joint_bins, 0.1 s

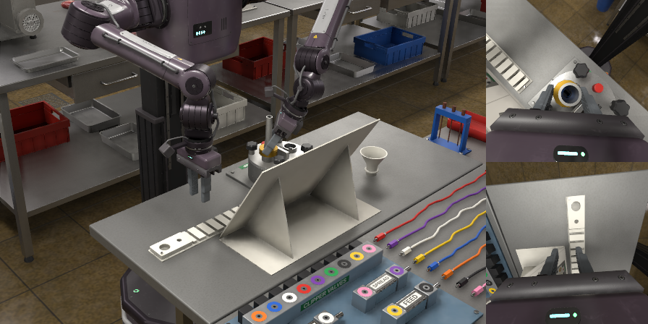R joints 110 54 -128 95 -68 9 38, 495 -333 153, 1 0 -100, -100 -1 -1, 34. L joints 105 19 -131 100 -35 32 -145, 381 5 121, -37 -33 -87, -65 76 -2, 52. Torso joints 833. Base. Camera 1596 -1192 1013, -65 59 -49, 67 75 1

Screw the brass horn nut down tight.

128 128 128 128 128 128 128 78 128 126 127 126 128 131 125 97 128 128 128 128
